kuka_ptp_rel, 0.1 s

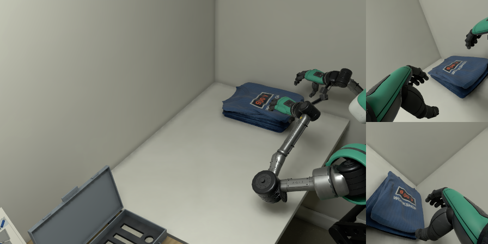R joints 49 41 -16 126 22 -85 24, 591 -240 202, 45 -15 -88, 89 10 44, 70, tips 15 4 125, 21 90 126, 4 89 125, -12 90 122, -27 91 108. L joints 73 29 -53 128 23 -88 69, 530 -13 203, 37 -30 -88, -91 5 -41, 69, tips 15 -5 125, 21 -89 125, 4 -89 125, -13 -90 122, -27 -91 108. Torso joints 154. Base. Camera -373 1312 1255, 63 -53 -57, -67 -74 -4

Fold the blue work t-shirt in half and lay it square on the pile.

R: PTP_REL {A1 1.61, A2 -0.94, A3 -0.95, A4 0.21, A5 -0.05, A6 -1.70, A7 0.40}
R: GRIP(80.7)
R: SET_thumb({thumb_x 0.0, thumb_y -2.0, thumb_z 0.0})
R: SET_index({index_x 0.0, index_y 1.6, index_z 0.0})
R: SET_middle({middle_x 0.0, middle_y 1.6, middle_z 0.0})
R: SET_ring({ring_x -0.1, ring_y 1.7, ring_z 0.0})
R: SET_little({little_x -0.2, little_y 2.4, little_z -1.1})
L: PTP_REL {A1 0.81, A2 2.34, A3 1.14, A4 1.43, A5 2.45, A6 -0.88, A7 -0.40}
L: GRIP(79.7)
L: SET_thumb({thumb_x 0.0, thumb_y 2.1, thumb_z 0.0})
L: SET_index({index_x 0.0, index_y -1.7, index_z 0.0})
L: SET_middle({middle_x 0.0, middle_y -1.7, middle_z 0.0})
L: SET_ring({ring_x 0.0, ring_y -1.7, ring_z 0.0})
L: SET_little({little_x -0.2, little_y -1.5, little_z -0.7})
